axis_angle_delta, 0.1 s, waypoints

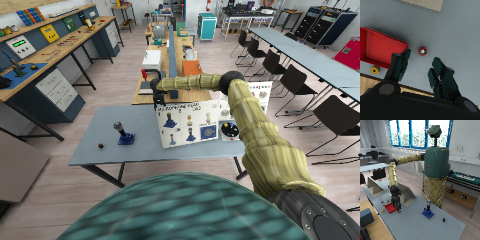R 855 21 946, 0 0 -100, 4 100 0, 55. Base. Head -10 50. Camera 126 -14 1652, 63 -11 -77, -17 -98 0

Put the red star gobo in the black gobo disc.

position: 0.0 0.0 -0.1
base: 0.0 0.0 0.1
head: 0.5 -0.4
